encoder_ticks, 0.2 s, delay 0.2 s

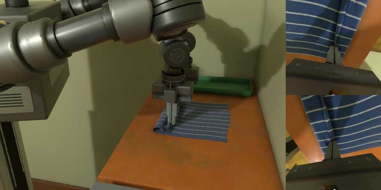R joints 110 14 -110 110 -69 13 116, 472 -103 881, 0 0 -100, 93 -36 0, 1. L joints 113 0 -119 91 -60 22 70, 524 29 881, 0 0 -100, -93 36 0, 2. Torso joints 638. Base. Camera 337 -831 1283, 6 92 -40, 100 -8 -2
3294,2212,797,3304,1260,2191,3371,1,3333,2046,689,3082,1363,2302,2842,2,638,0,0,2048

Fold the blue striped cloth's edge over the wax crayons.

3290,2193,826,3385,1255,2170,3470,0,3340,2087,718,3205,1357,2253,2914,0,638,0,0,2048
